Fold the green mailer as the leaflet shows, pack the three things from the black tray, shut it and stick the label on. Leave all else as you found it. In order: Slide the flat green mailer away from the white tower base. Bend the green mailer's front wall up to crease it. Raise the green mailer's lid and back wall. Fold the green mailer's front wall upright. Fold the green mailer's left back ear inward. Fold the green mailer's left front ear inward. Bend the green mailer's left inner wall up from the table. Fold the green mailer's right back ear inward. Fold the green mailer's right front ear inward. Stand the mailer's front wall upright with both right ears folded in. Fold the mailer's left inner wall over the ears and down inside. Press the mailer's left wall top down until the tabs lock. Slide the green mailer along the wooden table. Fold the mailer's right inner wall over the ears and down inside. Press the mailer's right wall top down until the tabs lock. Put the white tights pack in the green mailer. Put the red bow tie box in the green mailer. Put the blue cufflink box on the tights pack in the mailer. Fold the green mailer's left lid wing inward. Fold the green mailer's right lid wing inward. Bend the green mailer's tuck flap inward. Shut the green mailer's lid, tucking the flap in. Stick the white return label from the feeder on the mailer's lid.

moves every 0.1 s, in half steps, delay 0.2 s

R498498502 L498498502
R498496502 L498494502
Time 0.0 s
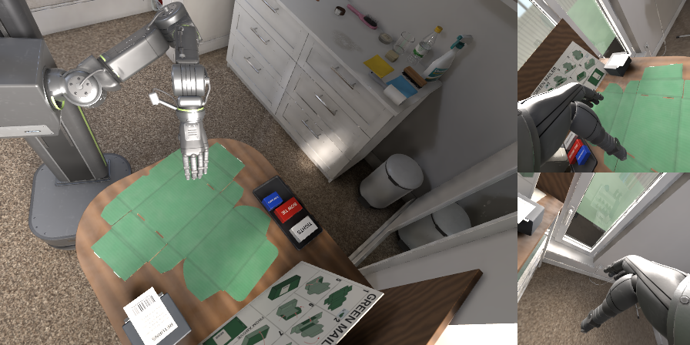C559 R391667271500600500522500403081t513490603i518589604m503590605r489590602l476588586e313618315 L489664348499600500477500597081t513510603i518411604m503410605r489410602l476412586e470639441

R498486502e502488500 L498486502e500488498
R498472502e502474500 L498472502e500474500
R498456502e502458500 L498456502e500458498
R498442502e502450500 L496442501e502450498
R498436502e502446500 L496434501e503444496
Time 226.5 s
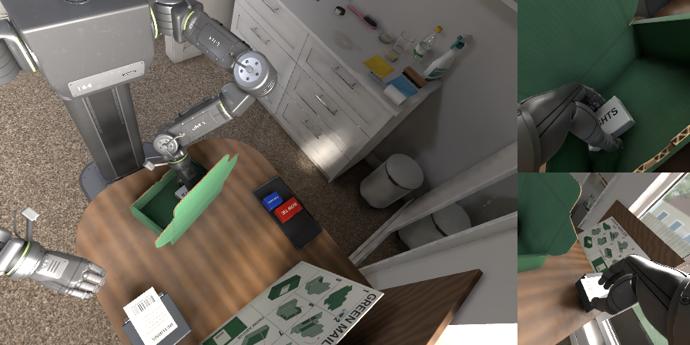C559 R448673277525597494594474478024t513521604i517557605m504557605r490558602l477560592e345629309 L491714348500600500424500565064t512499605i517422605m503423606r490422602l477424591e525622390

L532400548506518503500e535402587
L554432576509528506500e553432625
L568466599513536508500e574476667
L576484611514540511500e580520705
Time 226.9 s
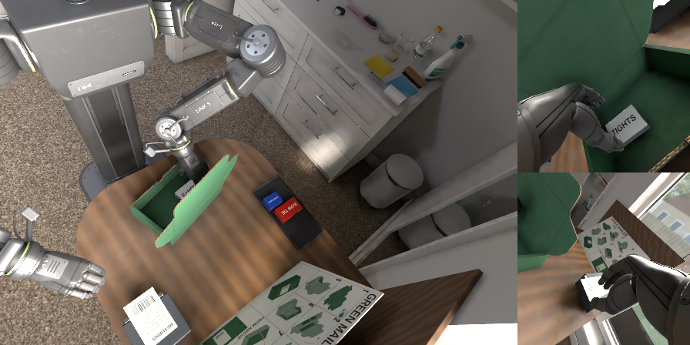C559 R447673277525597494594474478024t513521604i517557605m504557605r490558602l477560592e345629309 L494697352499600501427498569068t512501605i517421605m503421606r489420602l477423591e530606401

L581494614512540510500e567554733
L588496609511538508500e540570745
L599498595507532505500e510578733
L611498572504524503500e485582698
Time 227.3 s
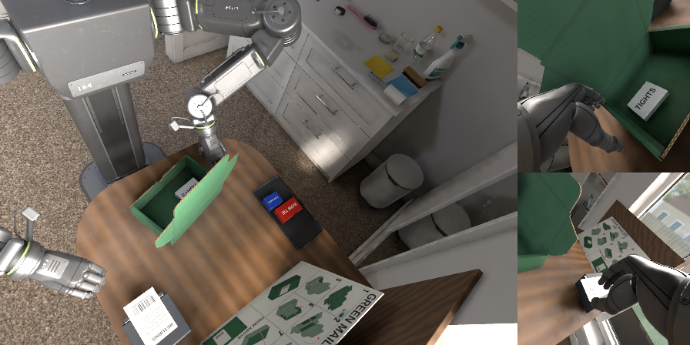C559 R448673277525597494594474478024t513521604i517557605m504557605r490558602l477560592e345629309 L506694369495599509444489582068t512501605i517421605m503421606r489420602l477422591e542611436

L624500546498512500500e475574654
L633500519495500495500e478562602
L636500498491490492500e486544554
L636500479489486492500
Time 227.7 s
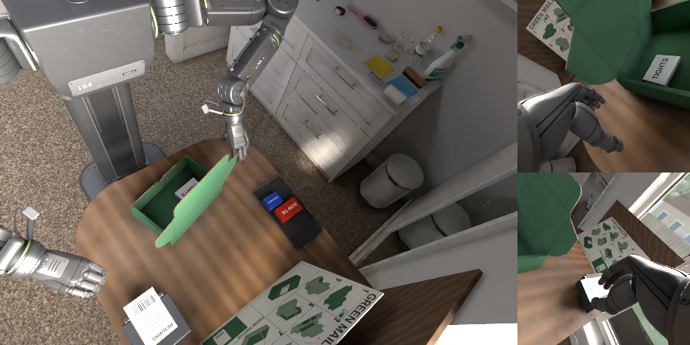C559 R448673277525597494594474478024t513521604i517557605m504557605r490558602l477560592e345629309 L521694379494599512455487588068t512501605i517421605m503421606r489420602l477422591e541621460

L629502460487486492500
L619502438487488492500
L608504419487488492500
L596508403490490490500
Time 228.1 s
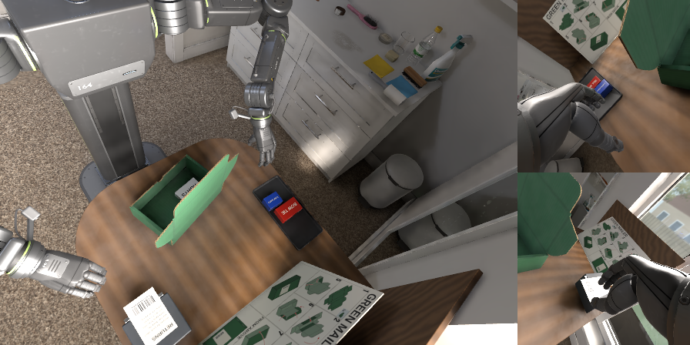C559 R448673277525597494594474478024t513521604i517557605m504557605r490558602l477560592e345629309 L545695375496600505449493585068t512501605i517421605m503421606r489420602l477422591e540626464

L588510394491490492500e522492384
L581512388491490492500
L577512386491488492500
L575512383493488493500
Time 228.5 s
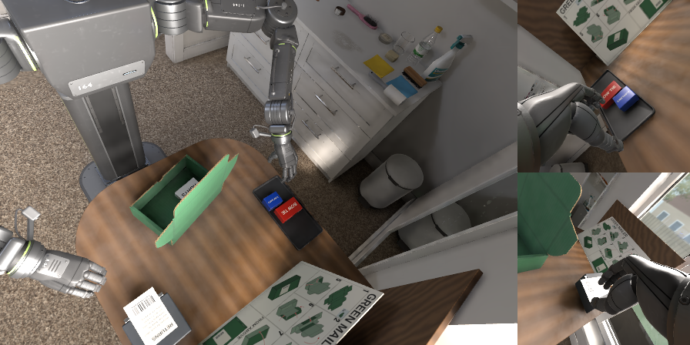C559 R448673277525597494594474478024t513521604i517557605m504557605r490558602l477560592e345629309 L561696360500600500444499583068t512501605i517421605m503421606r489420602l477422591e543625448

L560510401493490495500
L536504433
hold
hold
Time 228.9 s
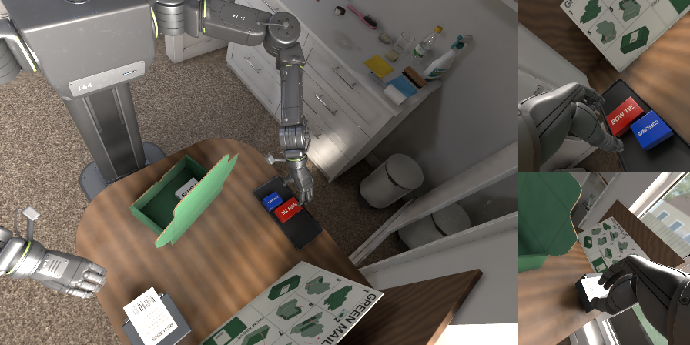C559 R448673277525597494594474478024t513521604i517557605m504557605r490558602l477560592e345629309 L573699343502600497439504579068t512501605i517421605m503421606r489420602l477422591e543628431

hold
hold
L498500500
hold
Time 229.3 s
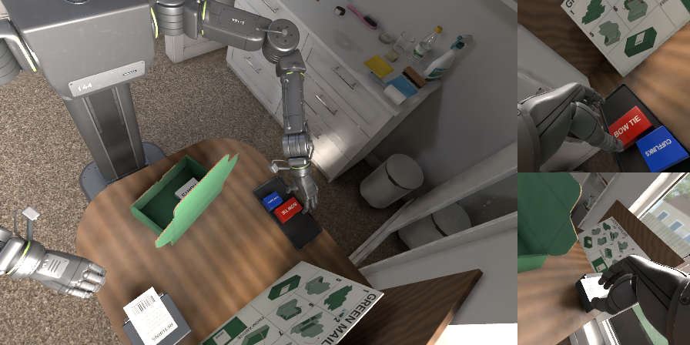C559 R448673277525597494594474478024t513521604i517557605m504557605r490558602l477560592e345629309 L574699341503600496438505578068t512501605i517421605m503421606r489420602l477422591e543628430

hold
L498500502
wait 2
L499520504e500502488
Re502502500 L503542507e498514486
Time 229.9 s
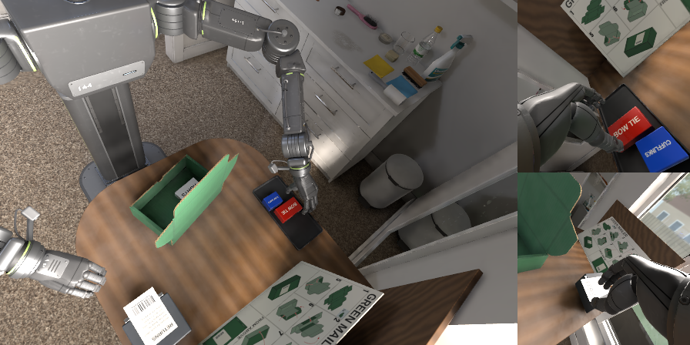C559 R448673277525597494594474478024t513521604i517557605m504557605r490558602l477560592e345629309 L574699340503600496438505578068t512501605i517421605m503421606r489420602l477422591e543628429

L505558509
L505560509
L501554506
L501546504
